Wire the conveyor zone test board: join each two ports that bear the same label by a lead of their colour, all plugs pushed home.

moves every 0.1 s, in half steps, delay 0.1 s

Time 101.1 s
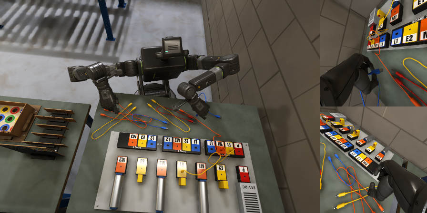C562 R453690349525597506520501402012t517528607i518567608m506543575r490540566l479539559e385691404 L570698346530591528433500574001t518464606i519442608m507455563r490457556l478458551e603648400

L498478442512532480500
L498480442513532478500e457500481
L497482440511532478500e457502481
L496484442509532479500e461504481
L498488442507532479500
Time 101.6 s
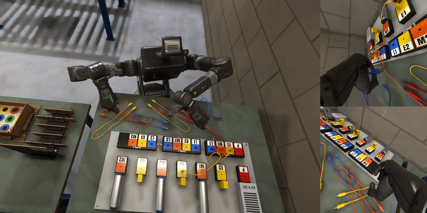C562 R453690349525597506520501402012t517528607i518567608m506543575r490540566l479539559e385691405 L569693330554580526456500590001t518465606i519442608m507455563r490457556l478458551e592649394

L498488442507532479500
L497492440505532477500
L497494440505532477500
L496502442503532476500
L498510444501532476500
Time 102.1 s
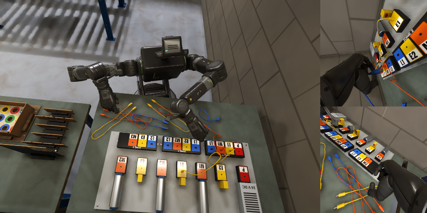C562 R453690349525597506520501402012t517528607i518567608m506543575r490540566l479539559e385691405 L569691314574566513483500599001t518465606i519442608m507455562r490457556l478458551e585652389

L498524451499532475500
L499536459499532477500
L499544475499524484500
L500544490498514491500e507524485
L500534498e505522487
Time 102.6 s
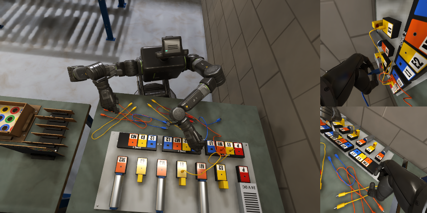C562 R453690349525597506520501402012t517528607i518567608m506543575r490540566l479539559e385691405 L569699302586551493508500600001t518465606i519442608m507455563r490457556l478458551e583657385

L502520500e502516490
L502504502500500500500e501510494
Le499506496
hold
hold
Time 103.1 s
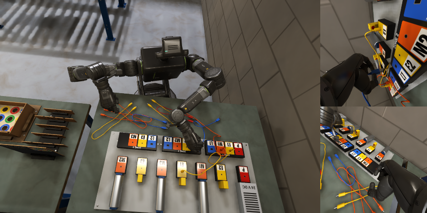C562 R453690349525597506520501402012t517528607i518567608m506543575r490540566l479539559e385691405 L568702302586550492509501600001t518465606i519442608m507455562r490457556l478458551e585660384

L502500502
hold
hold
L503498505
hold
L503498503
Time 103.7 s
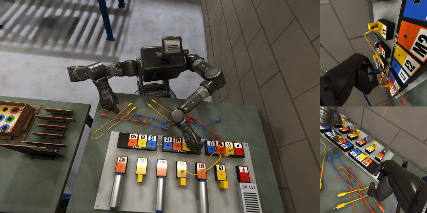C562 R453690349525597506520501402012t517528607i518567608m506543575r490540566l479539559e385691405 L569703302586550492509501600001t518465606i519442608m507455562r490457556l478458551e585660384

hold
hold
hold
L503524503498500502500
L503548505496500501500
L503552503498500502500e514542481
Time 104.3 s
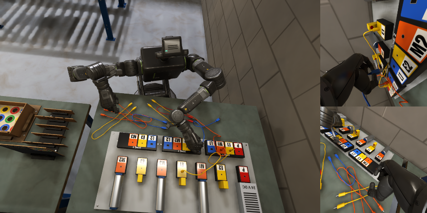C562 R453690349525597506520501402012t517528607i518567608m506543575r490540566l479539559e385691405 L569706302586550491509502600001t518465606i519442608m507455562r490457556l478458551e585661383

L502536502498500502500
L502522502
L501512504
L501508504t504478486i505523481
L502508502
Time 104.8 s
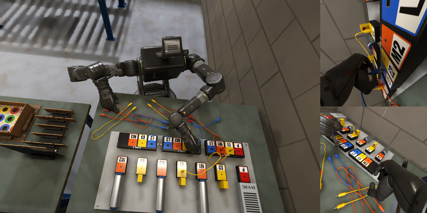C562 R453690349525597506520501402012t517528607i518567608m506543575r490540566l479539559e385691405 L569714302586551491509503600001t518465606i519442608m507455563r490457556l478458551e588667381

hold
hold
hold
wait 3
L501510504
L501518504
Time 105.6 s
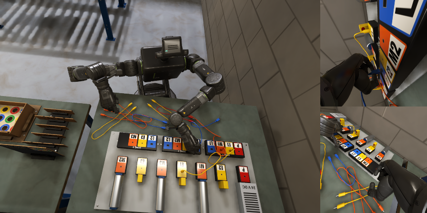C562 R453690349525597506520501402012t517528607i518567608m506543575r490540566l479539559e385691405 L569715302586551491509503600001t518465607i519443608m507455563r490457556l478458551e588668380

L501526504
L501528504
L502522502
L502514502
hold
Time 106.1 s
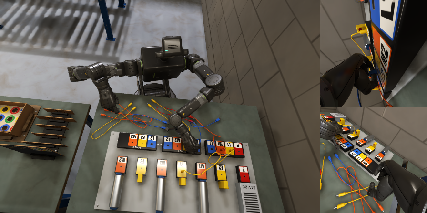C562 R453690349525597506520501402012t517528607i518567608m506543575r490540566l479539559e385691405 L569718302586551490509504600001t517465607i519443608m507455563r490457556l478458551e588670379

hold
L502504502t504482490i504518487
L502500502500500500500t501494497i501507496
L502498502t500501500i500499500
Lt500501500
L503498503t500502500i500498500
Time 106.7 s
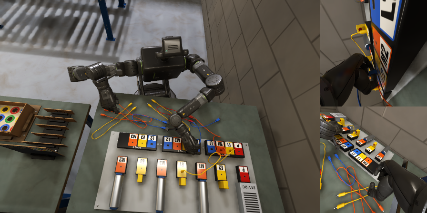C562 R453690348525597506520501402012t517528607i518567608m506543575r490540566l479539559e385691404 L569718302586551490509504600002t516466607i518443608m507455562r490457556l478458551e588670380

L503494503t501503500i500497500
L502476500t501504500i500497500
L500458498500500500500t500502500i499497500m500500501r500501501l500500501
L502464500t501500500m500501505r500502503l500502504e492482507
L502482502502500500500m500502507r501503504l501503504
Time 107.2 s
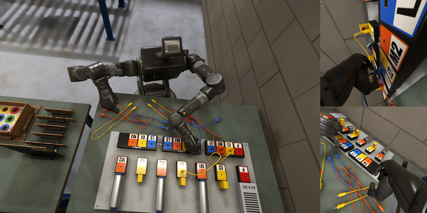C562 R453690349525597506520501402012t517528607i518567608m506543575r490540566l479539559e385691405 L569713302586551490509504600008t517470607i518438608m507455563r490457556l478458551e588668380

Lm500502508r500501506l500501504
Lm499500506r500501504l501500502
Lm499500504l501500502
Lm500500502r500500502
Lr500500502l500500502
Lt500495500i501505500m500500501r500500503l500500503
hold
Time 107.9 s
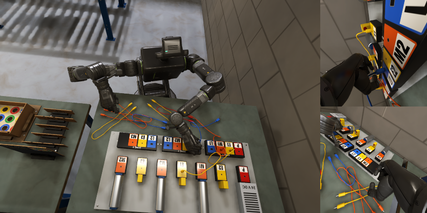C562 R453690349525597506520501402012t517528607i518567608m506543575r490540566l479539559e385691404 L569713302586551491509503600007t518469607i518437608m506457573r490460564l479461557e587666381

Li501506500
Li501506500
Lt500503500i501506500
Li500505499
Lt501495497i501505496m500500499r500500499l500500499
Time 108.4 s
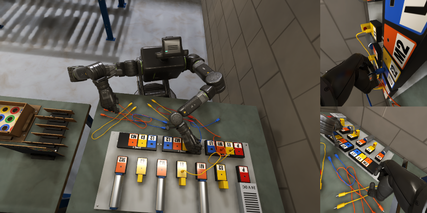C562 R453690349525597506520501402012t517528607i518567608m506543575r490540566l479539559e385691405 L569713302586551491509503600000t518465607i519446609m506457574r490460566l479461559e587666381

Lt502484491i503512490m500500497r500500497l500500497
L502498502t503475485i505520484m500500497l501500497
Lt503477485i505520484m500500497r500500497
Lt502481488i504517487m500500497r500500497l501499498
L500500502t502485492i503514491m500500497l501499498
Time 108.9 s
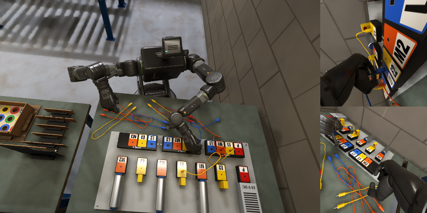C562 R453690349525597506520501402012t517528607i518567608m506543575r490540566l479539559e385691404 L569713302586551491509503600000t518463605i519448607m506457571r490460563l479461557e587666381

L500506502t501489495i502511494m500500497r500500497l500500498
L500518502t502488494m500500497l500500498
L502528502t502485492i503515491m500500497r500499497l500500498
L502538502t503483490i503517488m500500497l500499498
L503542503t504481488i504519486r500499498l500499498
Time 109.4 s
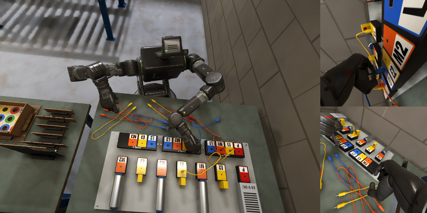C562 R453690349525597506520501402012t517528607i518567608m506543575r490540566l479539559e385691405 L569713302586550490509504600000t516462606i519447608m506457566r490460559l479460553e587667380

Lt505479486i505521484m500499498r500499498
Lt505477484i505522482l500499499
Lm500499499r499499499
Li505522483m500499499r499498499
hold
hold
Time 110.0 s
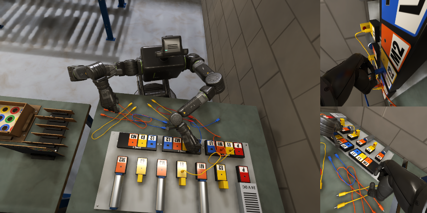C562 R453690349525597506520501402012t517528607i518567608m506543575r490540566l479539559e385691404 L569714302586551490508506599000t516462605i519447607m506455562r490457556l478458551e588668380

L502516502502500500500t505481488i505519487
L502500502500500500500t504485491i503516490
L502492502t504488494i503513493
L503490503t503490495i502511494
L503490503t502491495i502509494
Lt502492496i502507496
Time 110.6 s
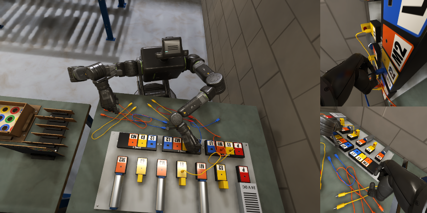C562 R453690348525597506520501402012t517528607i518567608m506543575r490540566l479539559e385691404 L569714301585551490509506599000t517463606i519448608m506455562r490457556l478458551e588668380

Lt501493497i501507496
Li500507496
hold
hold
hold
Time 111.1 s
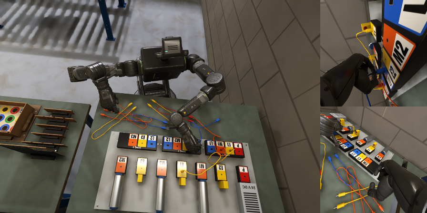C562 R453690349525597506520501402012t517528607i518567608m506543575r490540566l479539559e385691405 L569713301586551490509506599000t518464607i520448608m506455562r490457556l478458551e588667381

hold
Lt500494497
L502498502t500497498i500502497m500501503r500501502l500501501
Lt499503500i499493499m500502507r500501504l501501503
L495492503t499508501i498487500m500500508r501503507l501503506
L470474506t499509501i498487500m500499507r500502508l501502507
L445452509i498492500m500500506r500501505e449480499
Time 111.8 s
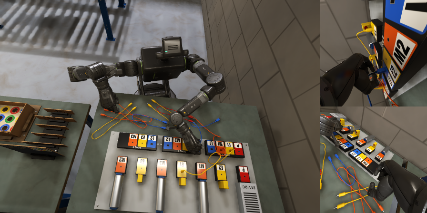C562 R453690349525597506520501402012t517528607i518567608m506543575r490540566l479539559e385691405 L569712302586550490508506599003t518467607i519441608m506457569r490459560l479460554e588667381

L445426509t500502499i499498500
L466412507r500500501l500500501
L487422505r500500501
L498442502
L502468500
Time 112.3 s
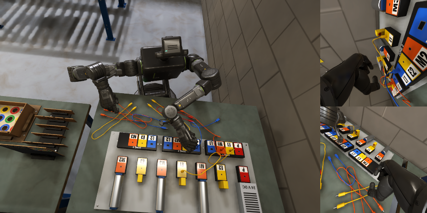C562 R453690349525597506520501402012t517528607i518567608m506543575r490540566l479539559e385691405 L559695303586551490508506599012t518472606i517434608m506457574r490460566l479461559e580660383

hold
hold
hold
B499502497
B497508489
B495518478
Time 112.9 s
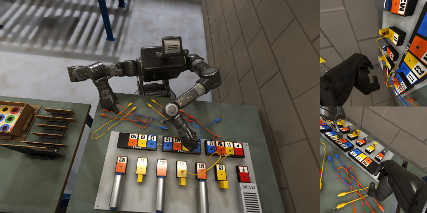C562 R453690349525597506520501402012t517528607i518567608m506543575r490540566l479539559e385691405 L559691302586551490509506599012t518472606i517434608m506457574r490460566l479461559e579659384

B492528466
B490537456
B488545446
B487551437
B485556430
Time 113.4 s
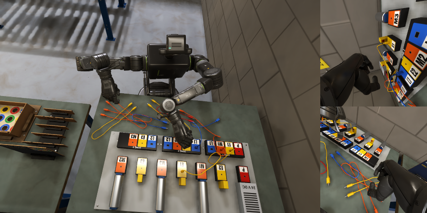C562 R453690365525597502506501400012t517528607i518567608m506543575r490540566l479539559e393691429 L551691305583551478522506597012t518472606i517434608m506457574r490460566l479461559e583659382

L502498502 B485560426
B484563423
B484565422
B484565421
B485563423
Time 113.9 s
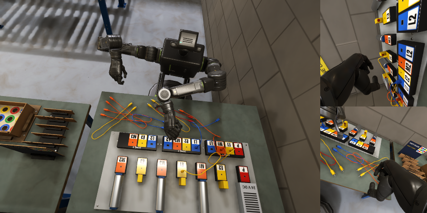C562 R458690398525597495478501402012t517528607i518567608m506543575r490540566l479539559e418691476 L536691313574551456548506588012t518472606i517434608m506457574r490460566l479461559e587659378

B486559427
B487553434
B488548441
B489541449
B490533459
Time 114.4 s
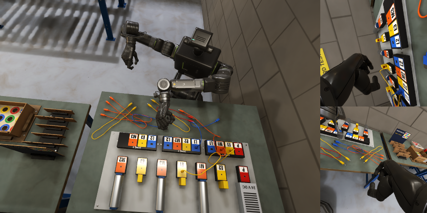C562 R471690425523597489454501411012t517528607i518567608m506543575r490540566l479539559e453691512 L524691323560551438569506572012t518472606i517434608m506457574r490460566l479461559e590659374

B493524470
B496515482
hold
hold
hold
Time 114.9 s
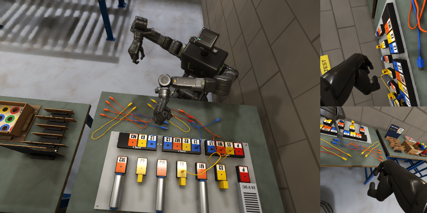C562 R478690435522597487445501416012t517528607i518567608m506543575r490540566l479539559e468691523 L521691328554551433576506565012t518472606i517434608m506457574r490460566l479461559e591659371

hold
hold
hold
hold
hold
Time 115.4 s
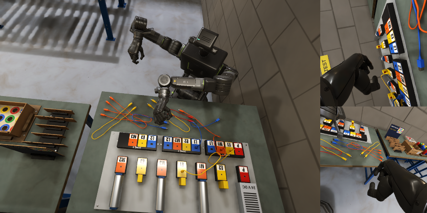C562 R477690435522597487445501416012t517528607i518567608m506543575r490540566l479539559e467691522 L521691328554551433576506565012t518472606i517434608m506457574r490460566l479461559e592659371

L507498503501502502500
L530500507506510506500
L556500510514518510500
L567502509520526513500
L563502510523528514500
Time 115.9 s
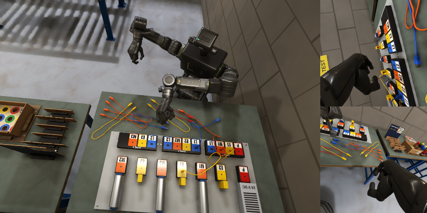C562 R477690435522597487445501416012t517528607i518567608m506543575r490540566l479539559e467691522 L525692329548555432580506560012t518472606i517434608m506457574r490460566l479461559e600657367

L558504513525530513500
L556504514525530513500e605512467
L557504511525530510500
L559504510527528509500
L559508510528528506500
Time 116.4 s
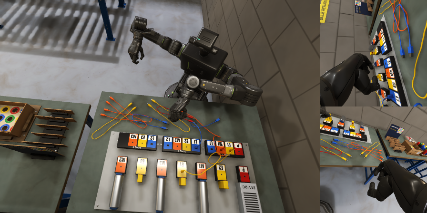C562 R477690435522597487446501416012t517528607i518567608m506543575r490540566l479539559e468691523 L539694332522573436592505538012t518472606i517434608m506457574r490460566l479461559e629659357

L556508510528530506500
L556508510528530506500
L556510510527530505500
L556512510527528502500
L556512510529528501500
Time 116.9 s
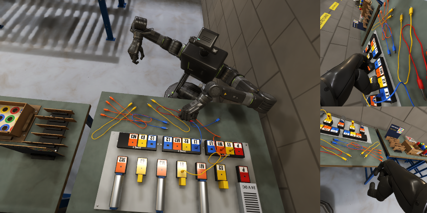C562 R477690435522597487446501416012t517528607i518567608m506543575r490540566l479539559e468691523 L553697335503588452599504513012t518472606i517434608m506457574r490460566l479461559e652670353

L556512510528530499500
L554512511528530499500
L554512511527528497500
L556512510527530495500
L554512511526530493500e521520508
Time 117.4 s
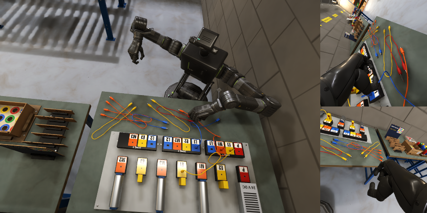C562 R477690435522597487445501416012t517528607i518567608m506543575r490540566l479539559e468691523 L566701339494597475599503488012t518472606i517434608m506457574r490460566l479461559e665680354

L554514511528530492500
L554514511527528490500
L554514511526530488500
L552514512524530489500
L552514512525528487500
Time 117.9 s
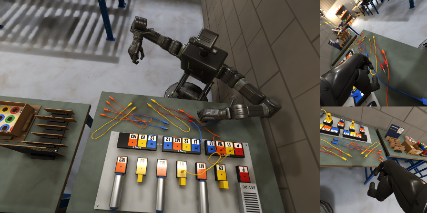C562 R477690435522597487445501416012t517528607i518567608m506543575r490540566l479539559e467692523 L580705342498600500593502463012t518472606i517434608m506457574r490460566l479461559e670685355

L552514512524528485500
L552514512523530483500
L552514512523530483500
L552516512522528482500
L550520511519528481500e490504495
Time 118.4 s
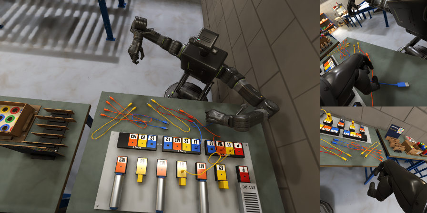C562 R477690435522597487445501416012t517528607i518567608m506543575r490540566l479539559e467692523 L594709346513597519580501440012t518472606i517434608m506457574r490460566l479461559e669688353

L548526512518530479500e486506492
L542530511518530479500e483506492
L539538509518526479500
L529542508513520483500
L518544505507514489500
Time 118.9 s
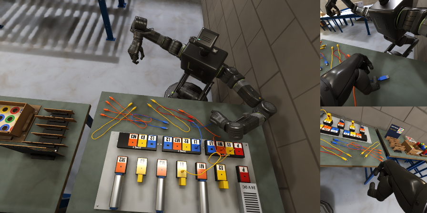C562 R477690435522597487445501416012t517528607i518567608m506543575r490540566l479539559e468691523 L606716349535589529563500422012t518472606i517434608m506457574r490460566l479461559e666690352

L507534503
L504520502
L501508502500500500500
hold
hold
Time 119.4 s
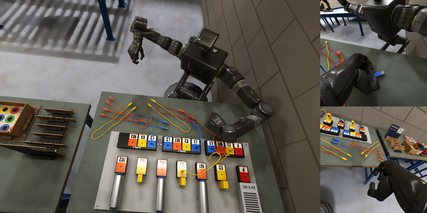C562 R477690435522597487446501416012t517528607i518567608m506543575r490540566l479539559e468691523 L609724349542586529558500418012t518472606i517434608m506457574r490460566l479461559e666694351

hold
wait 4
Le497490499
Le499474503
L499496503e498466504
Le496460505
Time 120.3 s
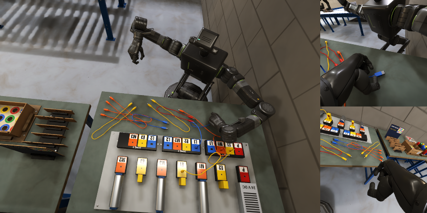C562 R477690435522597487445501416012t517528607i518567608m506543575r490540566l479539559e468691523 L609724349542586530558500418012t518472606i517434608m506457574r490460566l479461559e665691351

L501498502e493460504
Le494458506
Re500500500 Le493460507
Le491460508
Le489458509
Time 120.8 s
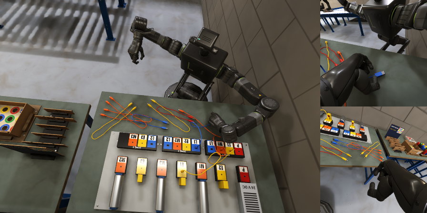C562 R477690435522597487446501416012t517528607i518567608m506543575r490540566l479539559e468691523 L608724349541586530558500418012t518472606i517434608m506457574r490460566l479461559e665681353

Le486460509
hold
hold
R503496501 Le496494500
hold
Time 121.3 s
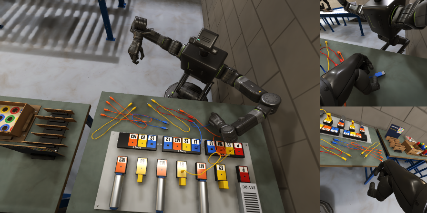C562 R477690435522597487445501416012t517528607i518567608m506543575r490540566l479539559e467692522 L608724349542586530558500418012t518472606i517434608m506457574r490460566l479461559e663674355

hold
hold
R525502487500496500500 L506474484497488502500e513508501
R547506470499492498500 L512450466496474505500e525518503
R573510454498484497500e488480465 L518444458495466508500e532520506
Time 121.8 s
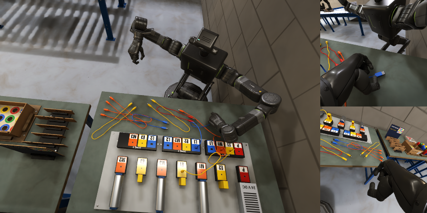C562 R479690434522597487446501416012t517528607i518567608m506543575r490540566l479539559e467691522 L608722348540586530560500420012t518472606i517434608m506457574r490460566l479461559e663674355

R588514444498480497500 L520452457494462506500e530520507
R592516440497476495500 L518456453493462504500e526518507
R594514438497476495500 L518456451493460504500e523510509
R593514441496476493500 L519460452492460505500e518498510
R593514441497476495500 L519462452492462505500
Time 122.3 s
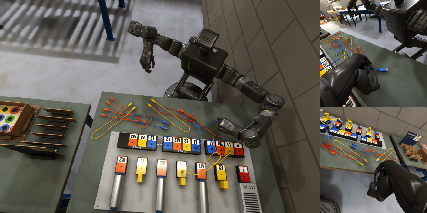C562 R500694419527596490462501408012t517528607i518567608m506543575r490540566l479539559e464684510 L612710336525590536583500444012t518472606i517434608m506457574r490460566l479461559e671678357

R591514442498476494500e494466423 L518462451490462504500
R591514442498476494500e500464417 L518464451490462504500
R591514442497476492500e502470413 L518464453491462501500e505500504
R592514440497476492500e507474406 L517464452491460501500e504504502
R589516439498476494500e512480400 L517466452491462501500
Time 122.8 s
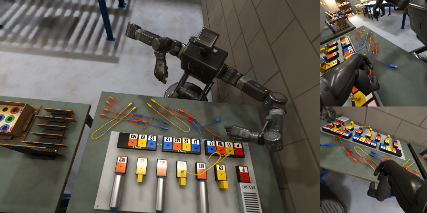C562 R524698404533594495483501401012t517528607i518567608m506543575r490540566l479539559e463675489 L616701323509593535597500476012t518472606i517434608m506457574r490460566l479461559e674677360

R590514441497476495500e519484398 L518462451489462502500
R591514442498476494500e522488401 L518462453488462500500
R591516442498476494500e532492397 L516464454490462499500
R589514442498476494500e536498399 L513470464492470498500e493498497
R589516442498478494500e540506402 L509478473494478499500
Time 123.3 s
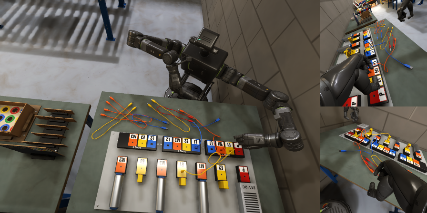C562 R548702388538592503505501400012t517528607i518567608m506543575r490540566l479539559e469670463 L621692310497596528599500510012t518472606i517434608m506457574r490460566l479461559e675674361

R590514441498476494500e547508402 L504486488497488499500
R591514442500476493500e553514405
R591512442500476493500
R591514442500478493500
R589514442498478494500
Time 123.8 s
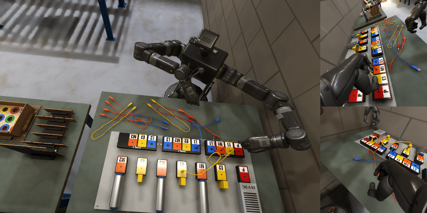C562 R572706373542590512527501404012t517528607i518567608m506543575r490540566l479539559e482673438 L622690306495597526598500521012t518472606i517434608m506457574r490460566l479461559e675674361

R590514441501476494500e579532419 L499496503
R591514442501476494500e590528424
R590518443501478494500e593520437
R588528444501478494500e597532441
R578540448501478494500e596538449
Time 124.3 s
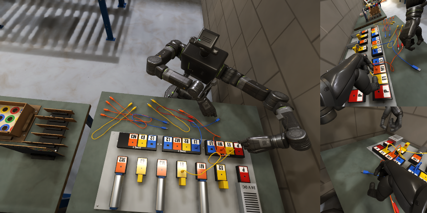C562 R596711357542588523547501412012t517528607i518567608m506543575r490540566l479539559e503680418 L622690305495597525598500521012t518472606i517434608m506457574r490460566l479461559e675674361

R556550465500482496500e572538464
R530552481498490497500e539534480
R508540495499496498500e515526490
R500524500
R499508503
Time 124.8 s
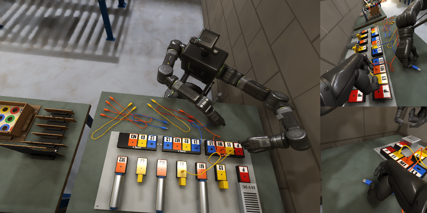C562 R609723349541586530558500419012t517528607i518567608m506543575r490540566l479539559e518688410 L622690305495597526598500521012t518472606i517434608m506457574r490460566l479461559e675674361

hold
hold
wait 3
R498496504
R497496502 L497496507
hold
